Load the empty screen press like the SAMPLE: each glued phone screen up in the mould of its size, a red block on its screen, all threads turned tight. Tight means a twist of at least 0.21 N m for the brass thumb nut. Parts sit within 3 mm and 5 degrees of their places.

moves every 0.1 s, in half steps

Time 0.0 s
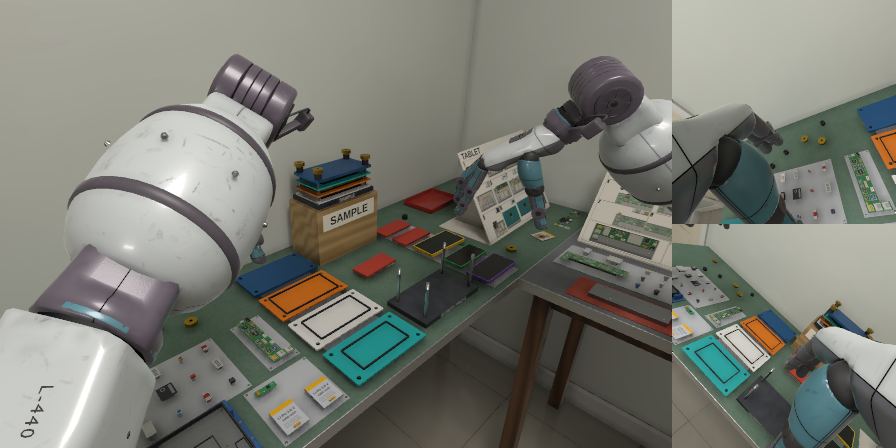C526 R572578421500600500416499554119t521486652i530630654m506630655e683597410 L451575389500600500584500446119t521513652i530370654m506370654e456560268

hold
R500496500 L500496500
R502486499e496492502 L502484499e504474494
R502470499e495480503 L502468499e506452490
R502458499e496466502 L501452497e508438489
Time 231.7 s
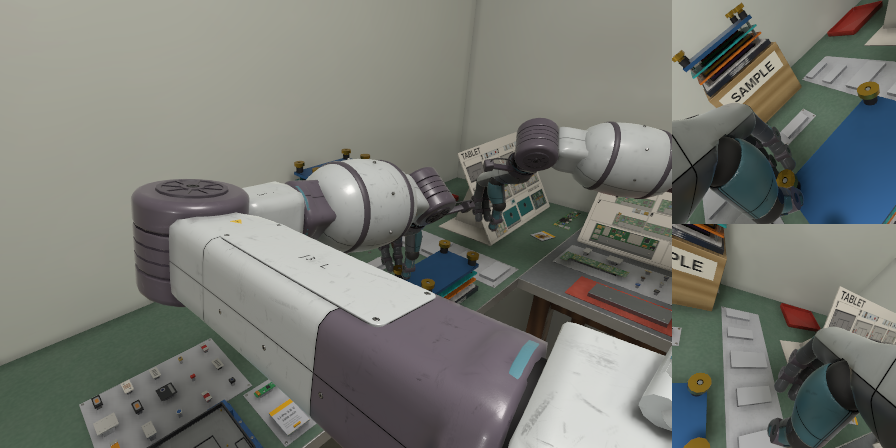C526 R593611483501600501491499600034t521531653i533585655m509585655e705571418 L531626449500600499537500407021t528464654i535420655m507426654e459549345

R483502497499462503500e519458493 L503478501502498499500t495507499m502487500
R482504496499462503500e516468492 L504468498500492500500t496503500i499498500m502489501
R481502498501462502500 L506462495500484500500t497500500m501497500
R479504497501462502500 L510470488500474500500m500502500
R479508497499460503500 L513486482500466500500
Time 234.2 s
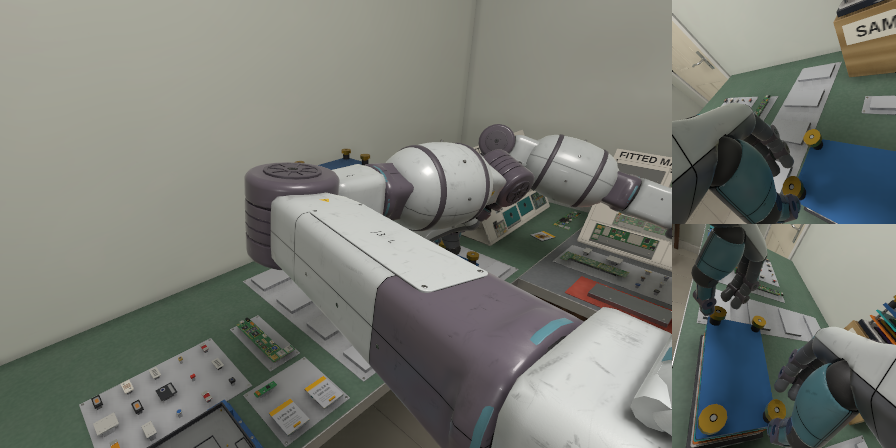C526 R566618479501600500401501487034t521531653i533585655m509585655e682592428 L545621433500600500600500496034t521469653i534415655m509415654e483551365

hold
R500512500499500503500 L502510499
R500522500 L500522500
R500528500 L500528500
R500522500 L500524500
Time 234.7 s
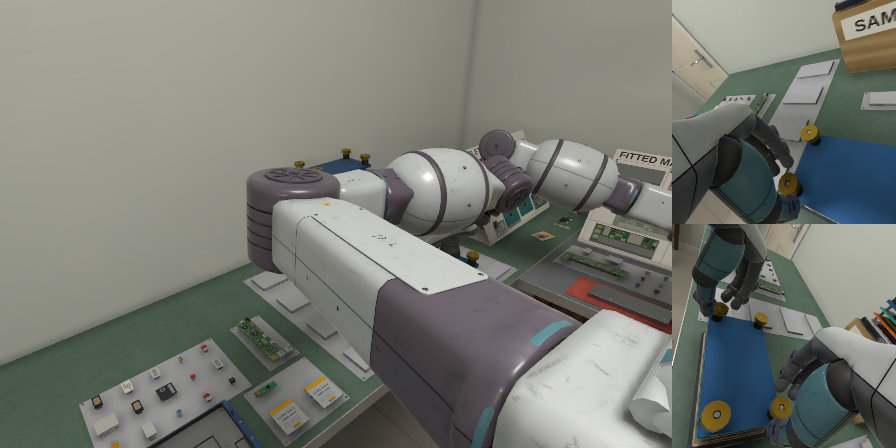C526 R566622479500600499401500487034t521531653i533585655m509585655e683594427 L545624433501600500600499496034t521469653i534415655m509415654e483553365

R500514500 L500514500
hold
L500500500
hold
R497502499
R490500498 L491500500
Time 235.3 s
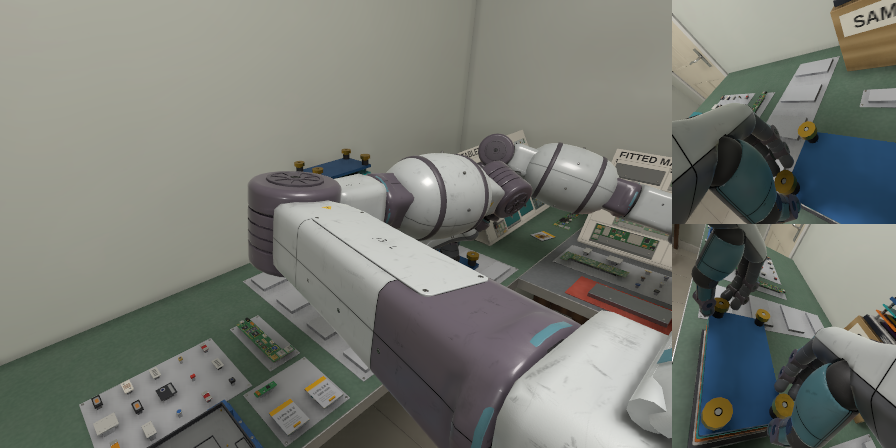C526 R566624479500600500401500487034t521531653i533585655m509585655e683594426 L545626433500600500600500496034t521469653i534415655m509415654e483554365

R482500496502500499500 L481500498
R478500482 L474500484
R475500468 L470502472
R462500470t501505500 L460502478t499495500e467478479
R450500485t501508499 L448502495t500493500e473454482
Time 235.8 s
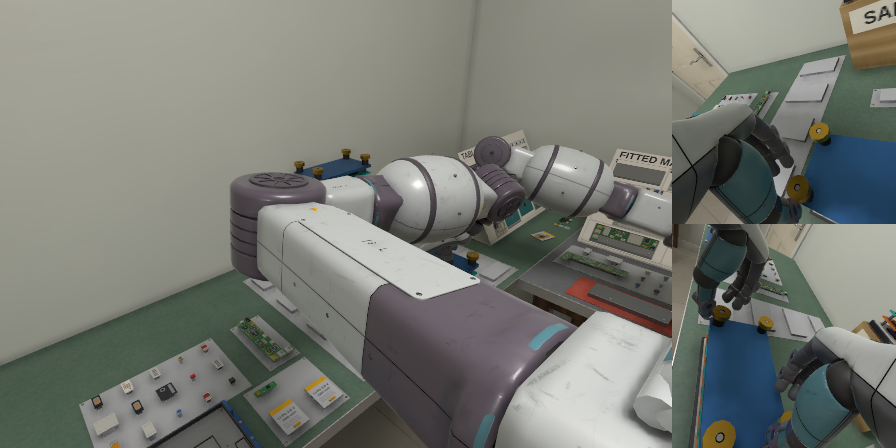C526 R561624474500600500401500487042t522523654i533585655m509585655e680596427 L540626429501600500600499495040t520475654i534415655m509415654e477553361

R449500510t499511499 L451500518t501491499e490446494
R462504531t496511498 L465500538t504491499
R487504545t495506499 L494502546t505494499e517508512
R514502545t498500500 L522502543t504499500e528536520
R537500528t500497501 L540500522501500502500t501502500e534534523
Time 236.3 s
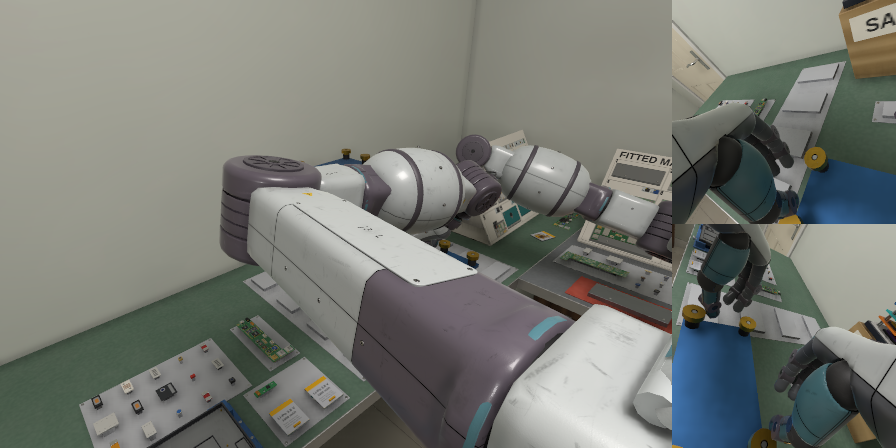C526 R554624481500600500401500487029t521535653i533585655m509585655e671599430 L534626437501600499600499496029t522464653i534415655m509415654e478549362

R547500510t500495501 L550500502t499505501
R555498490t502491502 L553498480t497509502
R555500472t503491501 L554502464t494511502
R537498472t506493501 L536502469t491511501
Lt491506500
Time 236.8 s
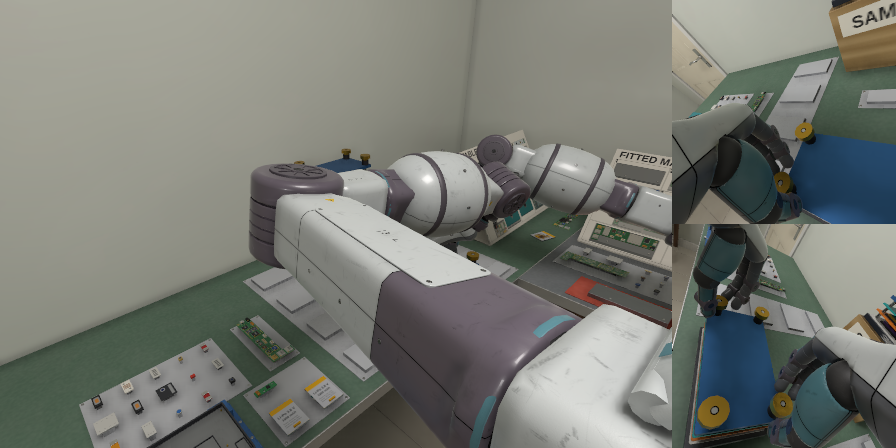C526 R566625480500600500401500487035t521530653i533585655m509585655e683595426 L545627435500600500600500496034t523470654i534415655m509415654e484552365

Rt500501500 Lt499500500
Rt499502500 L496504502t501497500
hold
R503500501
R504498500t500501500 L504496498
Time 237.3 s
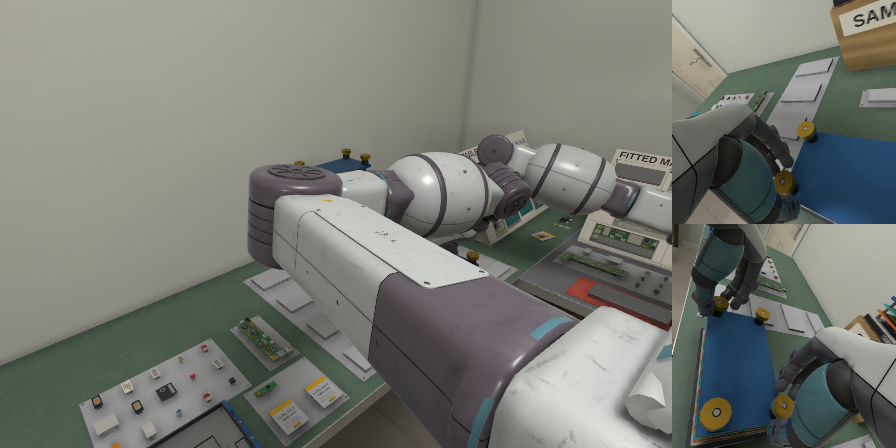C526 R566624479500600500401500487035t521530654i533585655m509585655e683595426 L545627434500600500600500496035t520470654i534415655m509415654e484552365

R504500500 L504498498
L503500501
R501502502
hold
hold
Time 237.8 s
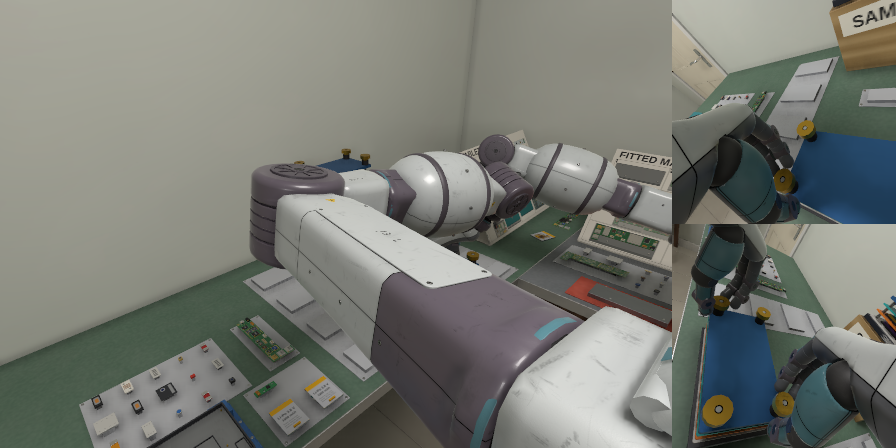C526 R567624479500600500401500487034t521531654i533585655m509585655e683594426 L546627434500600500600500496035t521470654i534415655m509415654e484552365

Rt500504500i500496500m500497500 Lt501495500i500504500m500502501
Rt500508500i500493500m500493500 Lt501491500i500507500m500506501
Rt500510500i500490500m500491500 Lt501489499i500510499m500509500
Rt500505500i500494500m500495500 Lt500494500i500506500m500506500
Rt500504499i500497499m500498499 Lt500495499i499502500m500502499
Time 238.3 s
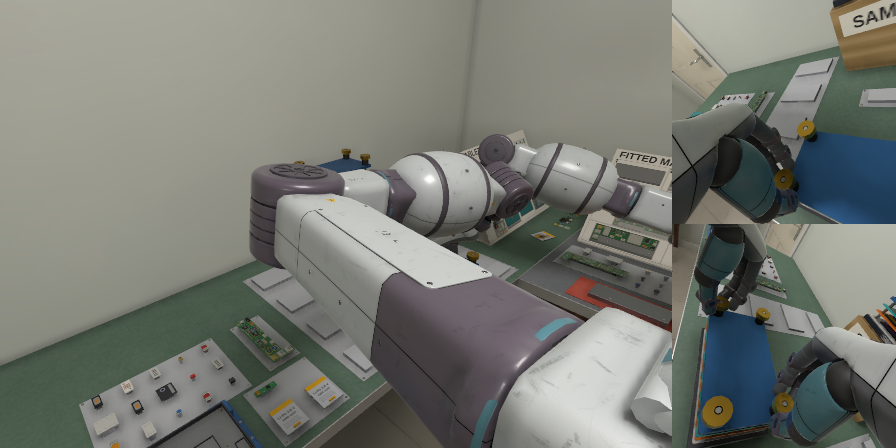C526 R566624479500600500401500487022t521537654i534579655m509579655e683594426 L546626433500600500600500496022t521463654i534421655m509420655e484552365

Rt501516495i499492497m500493497 Lt501483495i498507498m499507497
Rt503527490i498487495m499488494 Lt503471489i498513495m499512494
Rt503531488i497484494m499485493 Lt504468487i498516494m499515493
R500500500500516500500i497483494m499485493 L500500500500514500500t503468488i498517494m499516493
R500498500500546500500m500485494 L500500500500546500500e467506479
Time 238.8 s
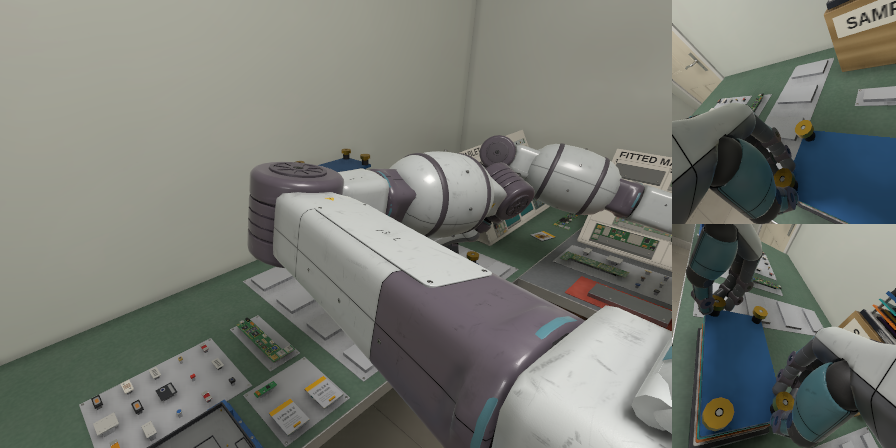C526 R567624479500600500400500491017t521540653i534578655m508578654e684594426 L546627434500600500600500492019t522461653i534422655m509421654e484551365

R500498500502570499500m500486495 L500498500500572500500
R498498501502580499500t505529489 L499498498500580500500m500515494
R499498503501566502500 L500500500500566500500
R501498506501536502500t513529489m499484493 L499498503502536499500
Lt499470488i496518494m500511495
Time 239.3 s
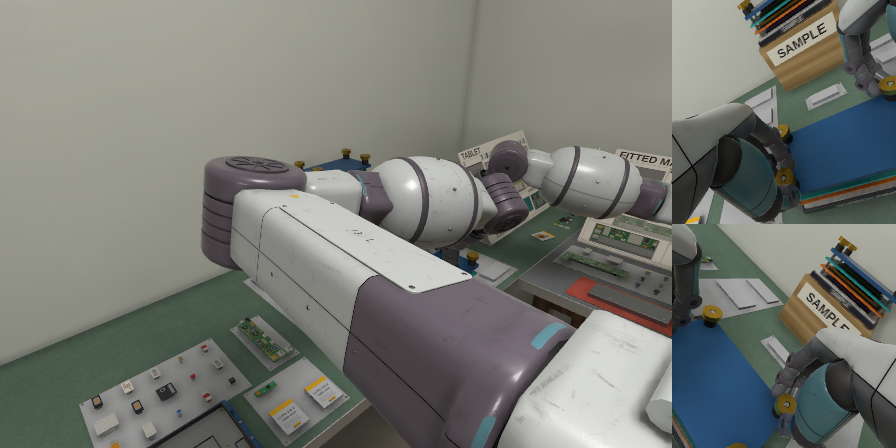C526 R566624478500600500410500544016t512541652i535575654m510579654e692590422 L546627433499600500580501441016t525460653i535421655m508425653e473547358

Rt518530490
L502500504
Rt518530489 L502500504499510498500
L502498504499530498500t497470488m501510496
Ri496482494m499490496 L502498504500536500500
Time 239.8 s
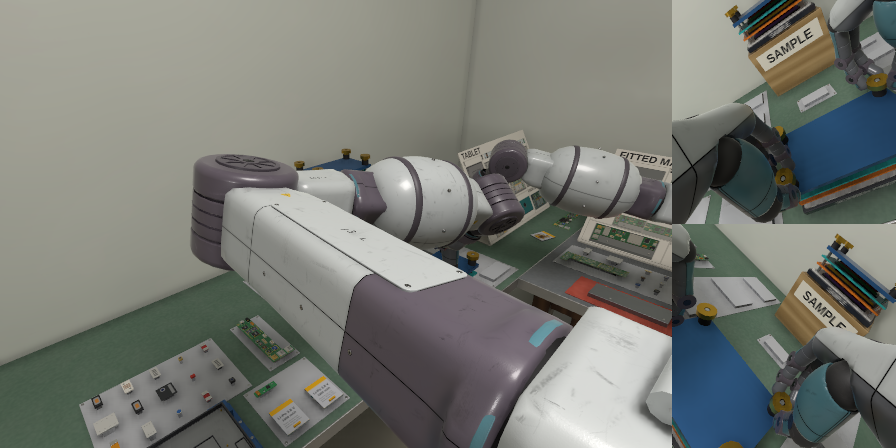C526 R567624480500600500410500544015t518540653i535578655m509573652e692590422 L546627433499600499572500431016t526460653i534421655m508425654e470546356

L502498504502522499500
R498500496500502500500
Lt493470488
hold
R498500496500502500500t508517495i498489497m500496499 L504500504500504500500t495483495i499510497m500505498
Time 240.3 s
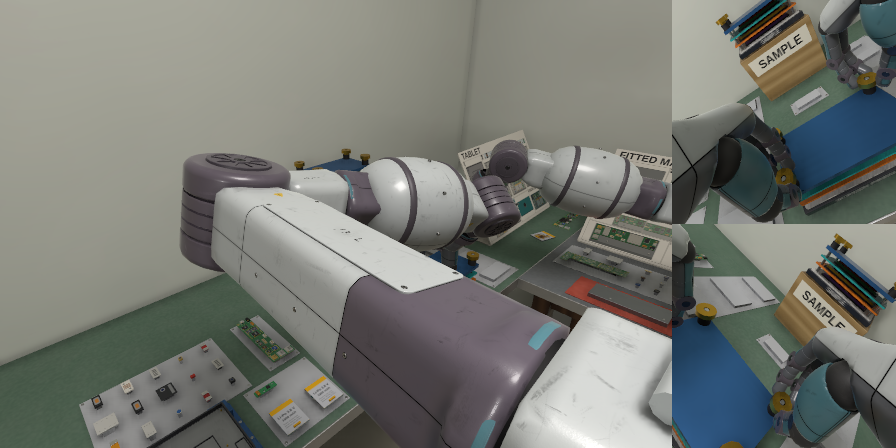C526 R567624480500600500411500545015t518540653i535578655m508572652e692589422 L546627433500600500568500427016t527460653i534421655m508425653e468545354

R498500496500506500500t501502500i500499500m500499500 L504500504500508500500t500498500i500501500m500501500
Rt500499500i500501500m500501500 L504498504500510500500t500501500i500499500m500499500
R498500496499504498500
Rt501500500i500501500m500501500 Lt499500500i500499500m501499500
Rt501500500i500501500m500501500 Lt499500500m501499500
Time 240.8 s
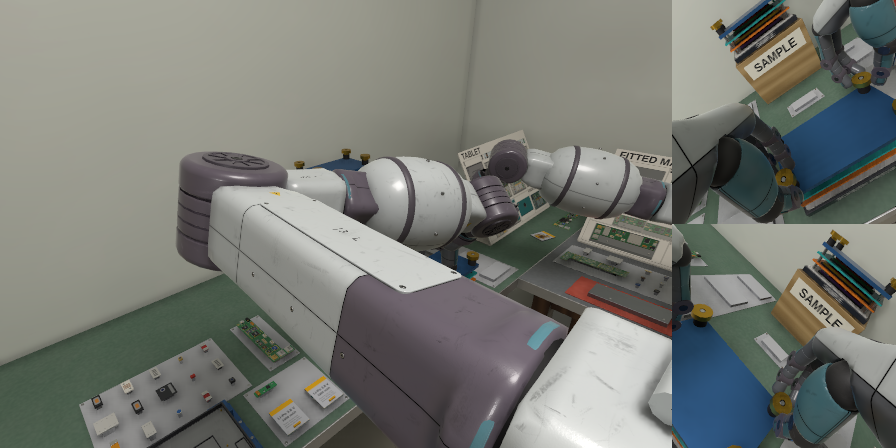C526 R567624480500600500412500548020t517537653i535580655m508574653e692590422 L546626433499600499565500424021t528463654i534419655m508423654e468544354

R500496496t502496500i500505500m500505500 L504496503t499504500i500496500m501495500
R498484496t504492499i499508499m501511500 L503488501t496508499i500494499m501492499
R502472499t504493500i499505500m501512501 L500474500t495507499i500496499m501492499
R507462501t502496500i499501500 L496462497t496503500i500499500m501495500
R523462502t501499501m500501501 L486462489m500500501
